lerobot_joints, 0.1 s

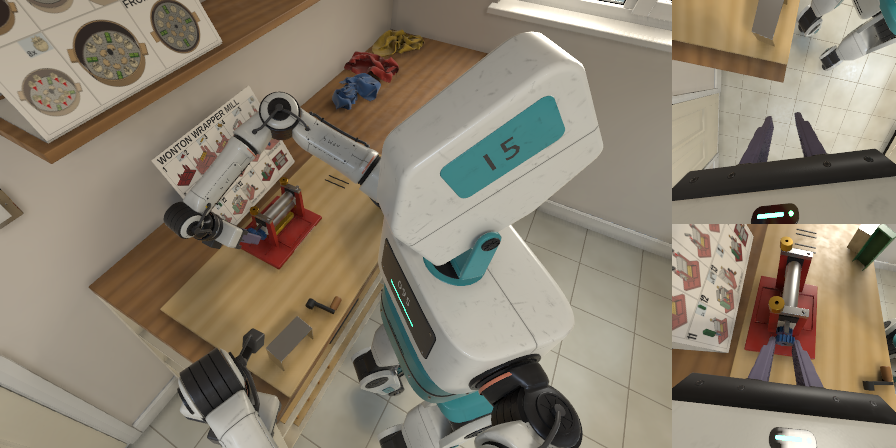R joints -59 140 41 89 -67 100 -9, 396 -392 965, -44 -36 -82, -66 75 3, 31. L joints 103 27 -83 93 -78 102 129, 459 98 1049, 1 0 -100, -88 48 -1, 41. Torso joints 353. Base. Camera 358 279 1773, -19 -61 -77, -96 29 0
{"right_j1.pos": -58.6, "right_j2.pos": 139.6, "right_j3.pos": 41.2, "right_j4.pos": 88.7, "right_j5.pos": -67.5, "right_j6.pos": 100.4, "right_j7.pos": -9.3, "right_grip.pos": 24, "left_j1.pos": 102.6, "left_j2.pos": 26.7, "left_j3.pos": -83.2, "left_j4.pos": 92.6, "left_j5.pos": -78.2, "left_j6.pos": 101.5, "left_j7.pos": 129.4, "left_grip.pos": 32, "t1.pos": 353.4, "forward.pos": 0.0, "left.pos": 0.0, "turn_left.pos": 0.0}

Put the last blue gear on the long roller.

{"right_j1.pos": -58.0, "right_j2.pos": 138.8, "right_j3.pos": 40.8, "right_j4.pos": 89.8, "right_j5.pos": -67.8, "right_j6.pos": 100.3, "right_j7.pos": -9.1, "right_grip.pos": 16, "left_j1.pos": 102.6, "left_j2.pos": 26.7, "left_j3.pos": -83.2, "left_j4.pos": 92.6, "left_j5.pos": -78.2, "left_j6.pos": 101.5, "left_j7.pos": 129.3, "left_grip.pos": 32, "t1.pos": 353.4, "forward.pos": 0.0, "left.pos": -0.1, "turn_left.pos": 0.0}
